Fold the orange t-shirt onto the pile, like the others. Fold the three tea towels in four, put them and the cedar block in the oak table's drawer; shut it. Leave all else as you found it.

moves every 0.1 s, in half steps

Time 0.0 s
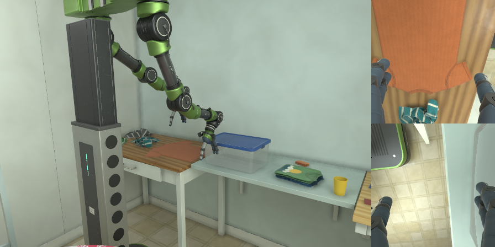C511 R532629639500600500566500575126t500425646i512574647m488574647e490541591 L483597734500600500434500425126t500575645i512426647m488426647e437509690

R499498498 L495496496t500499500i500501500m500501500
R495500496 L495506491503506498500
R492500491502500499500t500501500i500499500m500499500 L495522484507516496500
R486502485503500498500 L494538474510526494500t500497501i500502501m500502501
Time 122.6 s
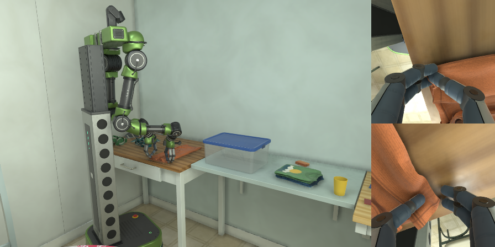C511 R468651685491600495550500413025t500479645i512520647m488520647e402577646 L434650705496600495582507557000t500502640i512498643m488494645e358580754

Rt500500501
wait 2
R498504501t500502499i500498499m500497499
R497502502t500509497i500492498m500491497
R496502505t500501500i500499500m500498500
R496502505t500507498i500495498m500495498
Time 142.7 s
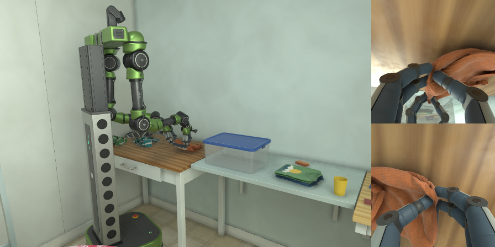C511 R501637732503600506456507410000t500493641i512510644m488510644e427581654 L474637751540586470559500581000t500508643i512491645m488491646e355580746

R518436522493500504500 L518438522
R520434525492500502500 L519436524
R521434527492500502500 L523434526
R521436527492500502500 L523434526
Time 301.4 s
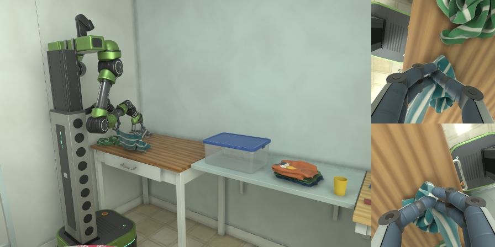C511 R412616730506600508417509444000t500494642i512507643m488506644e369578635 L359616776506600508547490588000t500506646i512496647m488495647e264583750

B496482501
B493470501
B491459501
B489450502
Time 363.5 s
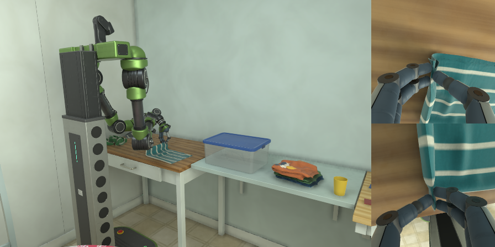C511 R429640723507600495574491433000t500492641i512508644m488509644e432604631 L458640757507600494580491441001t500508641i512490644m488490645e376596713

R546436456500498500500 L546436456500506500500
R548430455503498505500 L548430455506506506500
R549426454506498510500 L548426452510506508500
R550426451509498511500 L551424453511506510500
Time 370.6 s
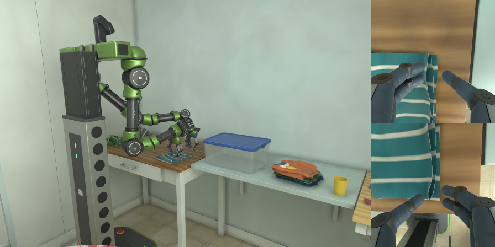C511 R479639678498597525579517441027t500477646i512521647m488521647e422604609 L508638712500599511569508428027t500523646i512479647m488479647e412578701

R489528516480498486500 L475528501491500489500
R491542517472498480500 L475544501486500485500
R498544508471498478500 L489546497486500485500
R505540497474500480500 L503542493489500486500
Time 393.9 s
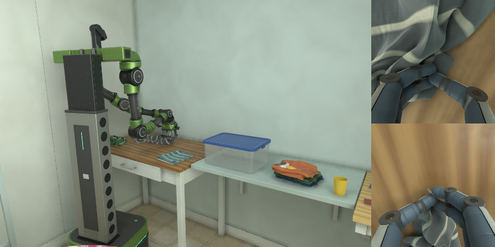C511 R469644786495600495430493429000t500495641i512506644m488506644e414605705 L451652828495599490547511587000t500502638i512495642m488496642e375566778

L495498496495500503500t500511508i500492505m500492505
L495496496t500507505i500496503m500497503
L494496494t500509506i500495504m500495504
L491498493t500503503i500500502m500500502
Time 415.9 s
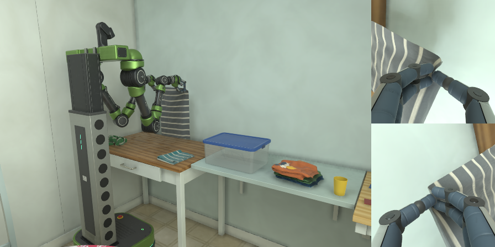C511 R497539782554557562443579476000t500495641i512506644m488507645e437595704 L444539828554558561522420556000t500507641i512492644m488492644e372594760

hold
hold
hold
hold
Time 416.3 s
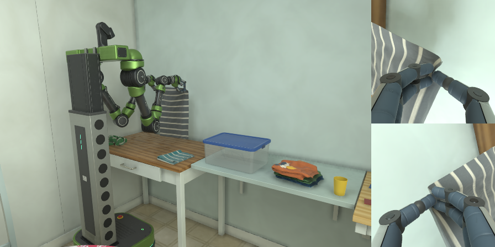C511 R497539782554557562443579476000t500495641i512506644m488507645e437595704 L444539828554558561522420556000t500507641i512492644m488492644e372594760

hold
hold
hold
hold
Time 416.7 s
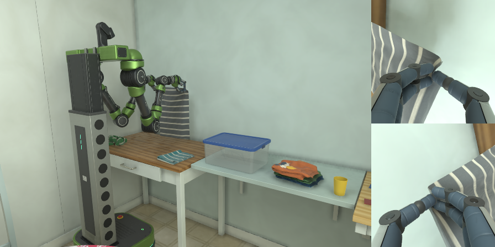C511 R497539782554557562443579476000t500495641i512506644m488507645e437595704 L444539828554558561522420556000t500507641i512492644m488492644e372594760

hold
hold
hold
R499494498 L497494499
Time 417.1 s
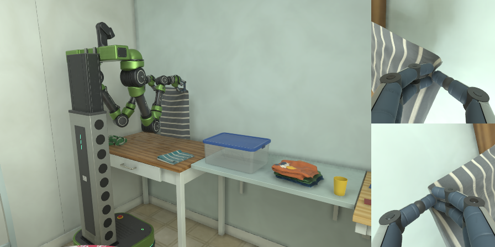C511 R497539782554557562443579476000t500495641i512506644m488507645e437595704 L444539828554558561522420556000t500507641i512492644m488492644e372594760

R499482498e501484502 L497484499e500486500
R499468498e501468502 L497468499e500470500
R498456497e501456497 L499456498e499456498
R498458497e501458497 L498456497e499458498
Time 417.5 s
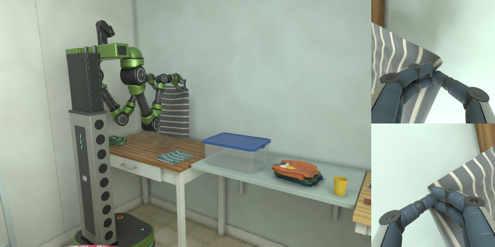C511 R497535782554557562443579476000t500495641i512506644m488507645e437591704 L444535829554558561521420556000t500507641i512492644m488492644e372591760

R498470497e499470498 L498470497e499470498
hold
hold
hold
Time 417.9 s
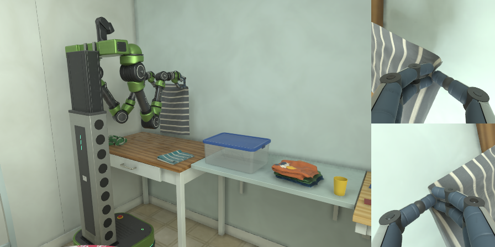C511 R497532782554557562443579476000t500495641i512506644m488507645e437588704 L444532828554558561522420556000t500507641i512492644m488492644e372587760

hold
hold
hold
hold
B495500500
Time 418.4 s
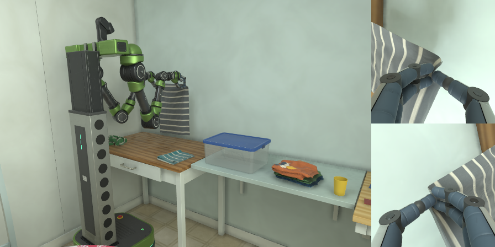C511 R497532782554557562443579476000t500495641i512506644m488507645e437588704 L444532828554558561522420556000t500507641i512492644m488492644e372587760

B482500499
B466500498
B452500496
B445500496
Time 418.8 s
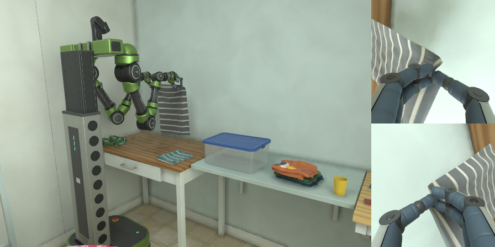C511 R488532770554557561443579477000t500495641i512506644m488507645e429588694 L436532817554558561522420556000t500507641i512492644m488492644e364587751

B446501496
B455501497
B470500498
B487500500
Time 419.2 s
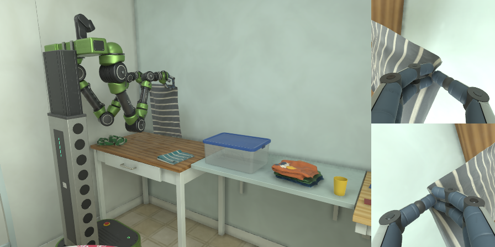C511 R476531755555557561443579478000t500495641i512506644m488507645e417587679 L424531802555557561522420555000t500507641i512492644m488492644e353587737

hold
hold
hold
hold
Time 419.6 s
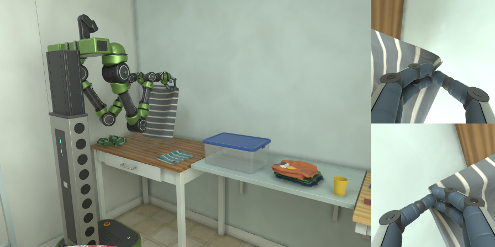C511 R479532758555558561443579477000t500495641i512506644m488507645e417587679 L427532805555558560523420556000t500507641i512492644m488492644e352587737

hold
hold
hold
hold
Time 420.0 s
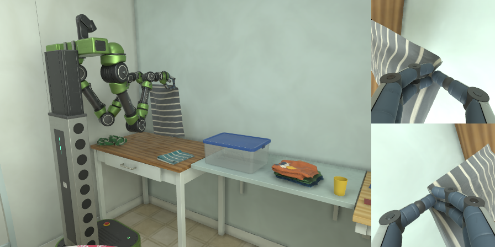C511 R477532757555557561443579477000t500495641i512506644m488507645e417588679 L425531803555558561522420556000t500507641i512492644m488492644e352587736

R501500502
hold
hold
hold
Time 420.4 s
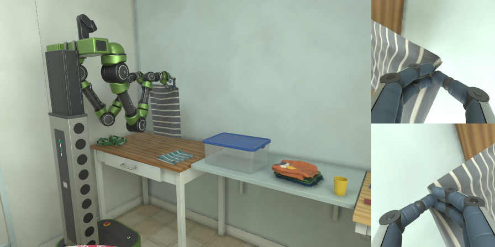C511 R477532757555557561443579477000t500495641i512506644m488507645e417587679 L425532804555558561522420556000t500507641i512492644m488492644e352587736

hold
hold
hold
hold
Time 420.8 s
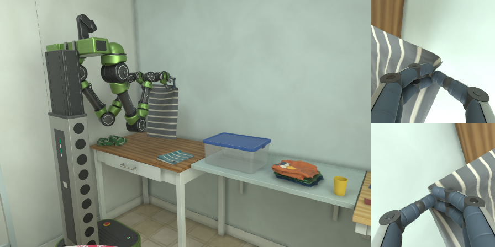C511 R477532757555557561443579477000t500495641i512506644m488507645e417588679 L425532804555558561522420556000t500507641i512492644m488492644e352587736

hold
hold
hold
hold
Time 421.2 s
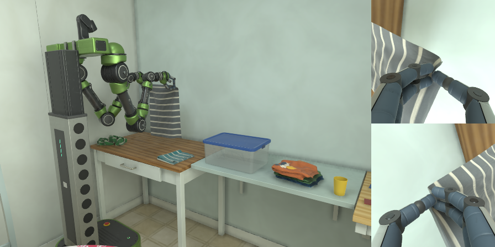C511 R477532757555557561443579477000t500495641i512506644m488507645e417587679 L425532804555558561522420556000t500507641i512492644m488492644e352587736

hold
hold
hold
hold
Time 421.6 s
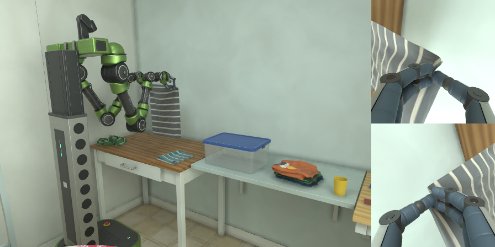C511 R477532757555557561443579477000t500495641i512506644m488507645e417587679 L425532804555558561522420556000t500507641i512492644m488492644e352587736

hold
hold
hold
hold
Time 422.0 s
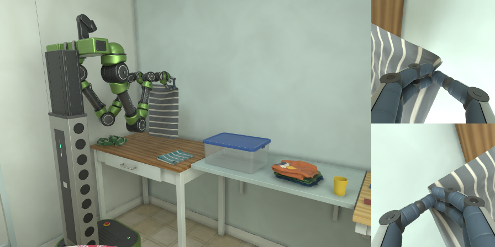C511 R477532757555557561443579477000t500495641i512506644m488507645e417587679 L425532804555558561522420556000t500507641i512492644m488492644e352587736

hold
hold
hold
hold
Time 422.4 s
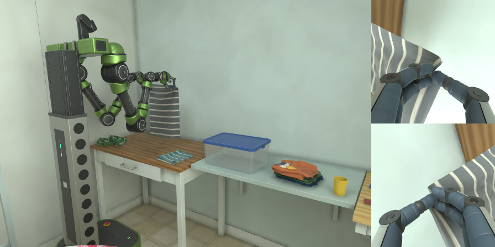C511 R477532757555557561443579477000t500495641i512506644m488507645e417587679 L425532804555558561522420556000t500507641i512492644m488492644e352587736

hold
hold
hold
hold
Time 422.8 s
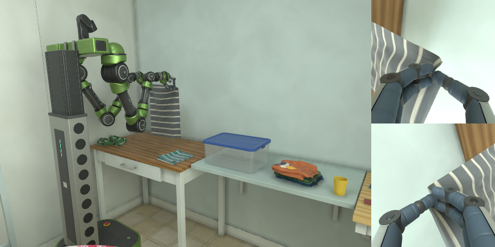C511 R477532757555557561443579477000t500495641i512506644m488507645e417587679 L425532804555558561522420556000t500507641i512492644m488492644e352587736

hold
hold
hold
hold
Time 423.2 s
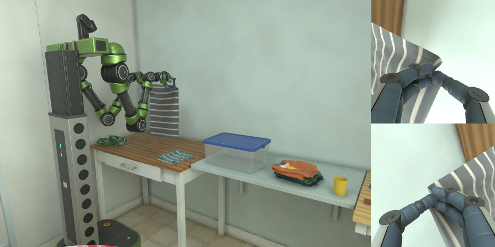C511 R477532757555557561443579477000t500495641i512506644m488507645e417587679 L425532804555558561522420556000t500507641i512492644m488492644e352587736

hold
hold
hold
hold
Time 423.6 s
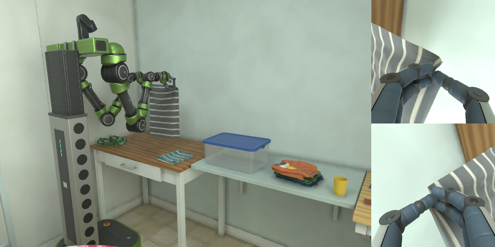C511 R477532757555557561443579477000t500495641i512506644m488507645e417587679 L425532804555558561522420556000t500507641i512492644m488492644e352587736

hold
hold
hold
hold
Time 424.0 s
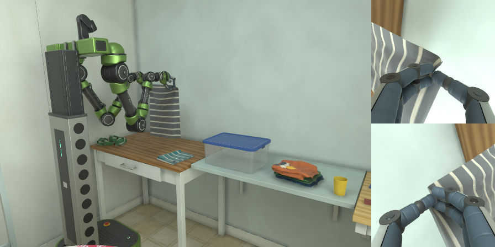C511 R477532757555557561443579477000t500495641i512506644m488507645e417587679 L425532804555558561522420556000t500507641i512492644m488492644e352587736

hold
hold
hold
hold
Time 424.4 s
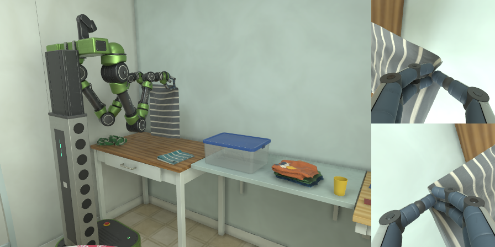C511 R477532757555557561443579477000t500495641i512506644m488507645e417587679 L425532804555558561522420556000t500507641i512492644m488492644e352587736

hold
hold
hold
hold
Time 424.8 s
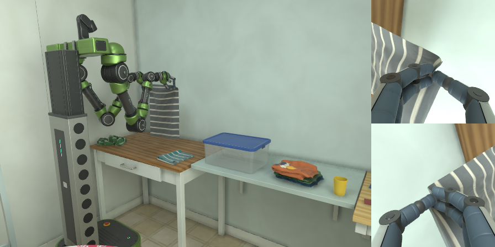C511 R477532757555557561443579477000t500495641i512506644m488507645e417587679 L425532804555558561522420556000t500507641i512492644m488492644e352587736

hold
R488504500498500501500 L487504498498498501500
R479508501496498505500 L475508497497498502500
R473514498494498506500 L467514492494498506500
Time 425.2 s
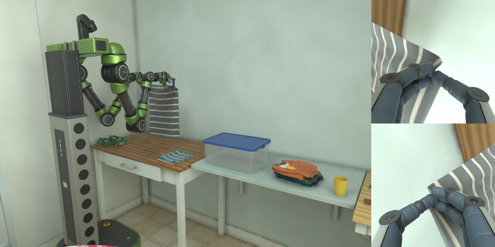C511 R476533757554559560442578476000t500495641i512506644m488507645e416588679 L423533804554559560522421557000t500507641i512492644m488492644e352587736

R473516493494498506500 L467518487494498506500
R476520487491498508500 L472522484492498507500
R478524483489498509500 L476524479489498509500
R479528477488500512500 L478528476488498512500
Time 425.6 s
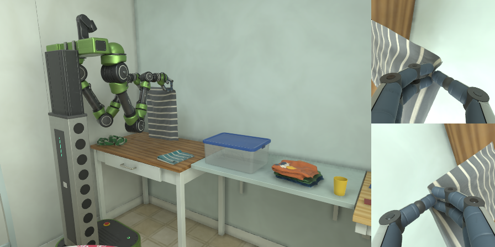C511 R472536755550564558439574471000t500495641i512506644m488507645e415588679 L419536801551564558525425561000t500507641i512492644m488492644e349588735

R478532476488500512500 L477530474488500512500
R476532472488500512500 L477532474488500512500
R475534470487500510500 L476534472487500510500
R473536470484500512500 L475538470484500512500
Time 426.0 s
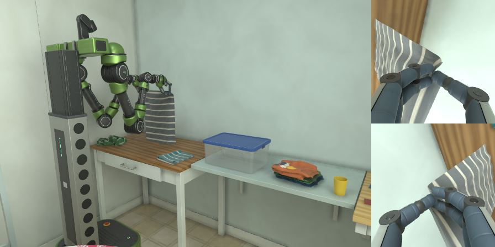C511 R468542751546571553434568467000t500495641i512506644m488507645e414589677 L415542797546571553530431566000t500507641i512492644m488492644e348589734

R473540470483500515500 L473540470483500515500
R472542468480500517500 L472542468480500517500
R471544466481500518500 L471544466481500518500
R470546465480500517500 L470546465480500517500
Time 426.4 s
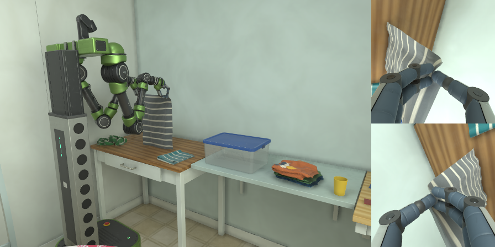C511 R463550746539580545429558460000t500495641i512506644m488507645e412590675 L411550792539580545536441573000t500507641i512492644m488492644e346590732

R468548463480500517500 L468548463480500517500
R468550463480500517500 L468550463480500517500
R468550463481500516500 L468550463481500516500
R470552465483500515500 L470552465481500516500
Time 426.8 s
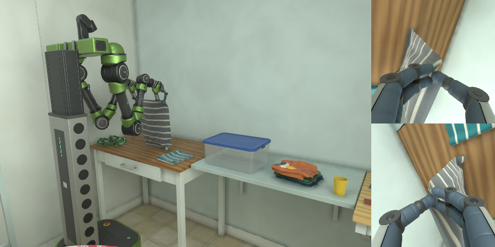C511 R458558740532588536424546454000t500495641i512506644m488507645e411591672 L406558786532588536540453578000t500507641i512492644m488492644e343592730

R470554465483500515500 L467554464483500515500
R468556463483500515500 L468556463483500515500
R467556461483500515500 L467556461483500515500
R467556461483500515500 L467556461483500515500
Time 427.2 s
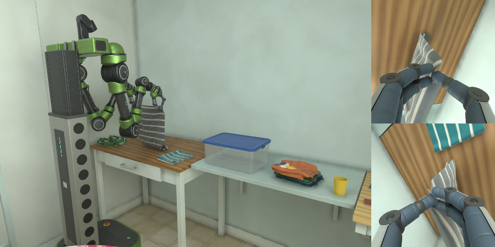C511 R453568734524593528421535451000t500495641i512506644m488507645e408593666 L400568780524593527544464582000t500507641i512492644m488492644e338594727

R467556461483500515500 L466556462483500515500
R467556461483500515500i500486493 L466556462483500515500
R466558462483500515500 L466556462483500515500
R466556462485500514500 L466556462485500514500
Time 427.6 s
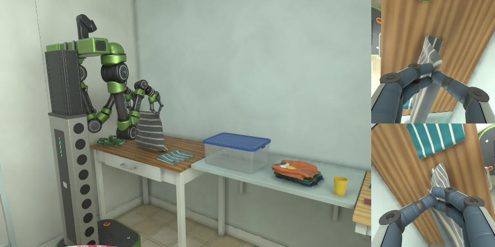C511 R448577728516597519418524448000t500495641i512506644m488507645e405595659 L395577773516597518546476585000t500507641i512492644m488492644e332595723

R465556461487500513500 L466556462487500513500
R465554458487500513500 L465556461487500513500
R465554458487500510500 L464556459488500512500
R465554458487500510500 L465554458487500510500
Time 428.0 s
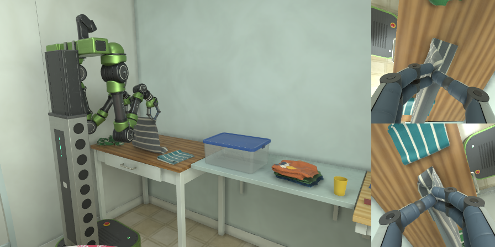C511 R442587721510599511417514446000t500495641i512506644m488507645e402597651 L389587767510599511548485587000t500507641i512492644m488492644e324597719

R464554459487500510500 L465554458487500510500
R464554459488500512500 L464554459487500510500
R464554459488500512500 L463554457488500512500
R463554457488500512500 L463554457488500512500
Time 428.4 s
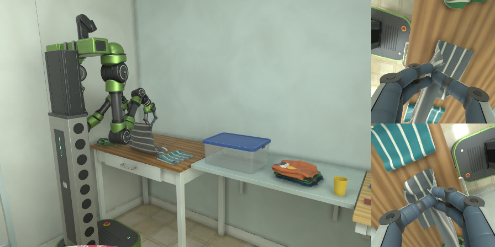C511 R436596714504600505416505446000t500495641i512506644m488506645e398597642 L383596760504600505548494587000t500507641i512492644m488492644e315597714

R463554457487500510500 L463554457487500510500
R462554455487500510500 L463554457487500510500
R465552458487500510500 L464552459487500510500
R474536469491500508500 L473536470491500508500
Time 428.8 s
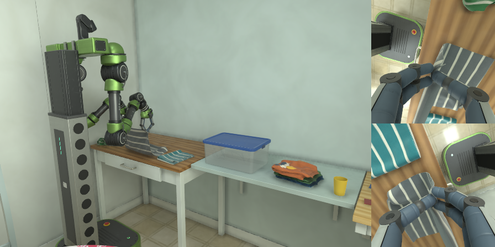C511 R430605707498600497416497445000t500495641i512506644m488506645e395597632 L377605753498600497549503587000t500507641i512492644m488492644e306597710

hold
hold
hold
hold
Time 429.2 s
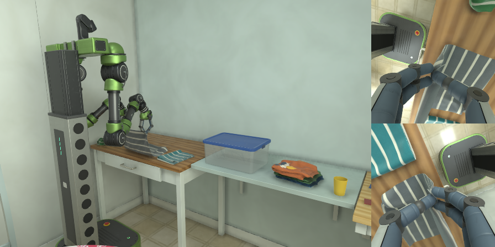C511 R429606706497600496416495446000t500495641i512506644m488506645e395596630 L376606752497600496548505587000t500507641i512492644m488492644e304596709

R499500498
hold
hold
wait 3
R514478515504500495500 L514480515505500497500
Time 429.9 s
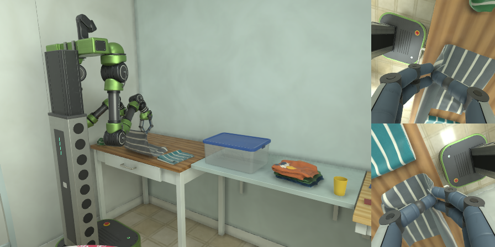C511 R429606706497600496416495446000t500495641i512506644m488506645e395596629 L376606752497600496548505587000t500507641i512492644m488492644e304596709

R527458533509500492500 L527458530509500492500
R539440546514500489500 L538440545513500487500
R544436550516500488500 L542436552515500486500
R544432550515500486500 L542434552516500488500
